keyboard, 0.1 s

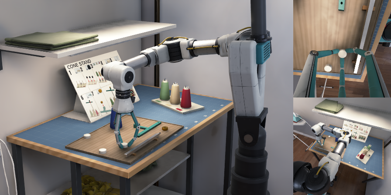R -94 745 1757, 0 100 0, 58 0 -82, 24, tips 0 -17 199, 16 10 199, -16 10 199. Camera 772, 0 30 96, 100 0 0

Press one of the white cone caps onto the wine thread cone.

> d10 r7 w19 x16
